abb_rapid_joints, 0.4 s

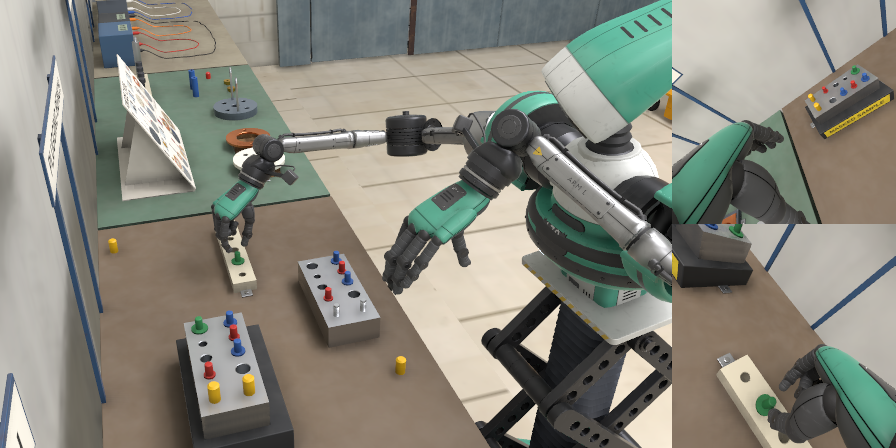R joints 61 61 -47 72 83 -59 -19, 610 -421 70, 2 1 -100, 94 34 2, 13, tips 15 27 124, 15 67 125, 6 43 74, -10 40 66, -21 39 60. L joints 117 51 -76 116 82 -96 63, 458 137 332, 0 0 -100, -100 0 0, 96, tips 15 12 123, 21 -106 124, 4 -106 125, -13 -107 122, -28 -104 102. Torso joints 259. Base. Camera 869 822 880, -32 -80 -52, -93 37 0
T_ROB_R: MoveAbsJ [61.2,61.1,-47.1,71.8,83.0,-58.7,-18.8], vmax, fine, tool0;
T_ROB_R: g_MoveTo 13.0;
T_ROB_R: Set_thumb [15.0,26.9,124.5];
T_ROB_R: Set_index [15.2,66.7,125.2];
T_ROB_R: Set_middle [6.5,43.1,73.7];
T_ROB_R: Set_ring [-9.7,40.1,65.9];
T_ROB_R: Set_little [-21.5,38.9,59.6];
T_ROB_L: MoveAbsJ [117.1,50.9,-75.5,115.6,81.6,-95.9,63.0], vmax, fine, tool0;
T_ROB_L: g_MoveTo 96.0;
T_ROB_L: Set_thumb [15.1,12.0,123.1];
T_ROB_L: Set_index [21.1,-105.7,124.2];
T_ROB_L: Set_middle [4.0,-106.2,125.3];
T_ROB_L: Set_ring [-12.5,-106.9,121.6];
T_ROB_L: Set_little [-28.1,-104.4,102.2];
Set_torso [258.5];
Set_base [0.0,0.0,0.0];

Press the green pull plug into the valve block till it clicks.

T_ROB_R: MoveAbsJ [59.5,60.8,-47.3,71.5,82.9,-56.8,-19.3], vmax, fine, tool0;
T_ROB_R: g_MoveTo 10.4;
T_ROB_R: Set_thumb [15.0,29.9,124.5];
T_ROB_R: Set_index [15.2,64.7,125.2];
T_ROB_R: Set_middle [6.4,43.1,73.4];
T_ROB_R: Set_ring [-9.7,39.7,65.7];
T_ROB_R: Set_little [-20.9,39.0,58.9];
